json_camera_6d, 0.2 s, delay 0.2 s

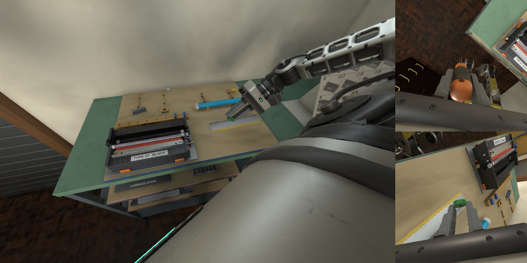R 126 -57 484, -68 57 46, -73 -46 -51, 21. L -378 77 106, 0 63 78, 79 -48 39, 33. Base. Head -38 51. Camera 419, 0 -63 -78
{"right": {"position": [0.126, -0.057, 0.484], "rotation": [0.081, 0.680, -0.729, -0.726, -0.460, -0.511], "gripper": 0.021}, "left": {"position": [-0.378, 0.077, 0.106], "rotation": [-0.614, -0.613, 0.497, 0.789, -0.476, 0.387], "gripper": 0.033}, "base": [0.000, 0.000, 0.000], "head": [-0.656, 0.894]}

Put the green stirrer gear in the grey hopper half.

{"right": {"position": [0.082, -0.027, 0.458], "rotation": [-0.345, 0.245, -0.906, -0.651, -0.758, 0.043], "gripper": 0.000}, "left": {"position": [-0.378, 0.077, 0.106], "rotation": [-0.614, -0.613, 0.497, 0.789, -0.477, 0.387], "gripper": 0.000}, "base": [0.000, 0.000, 0.000], "head": [-0.655, 0.894]}
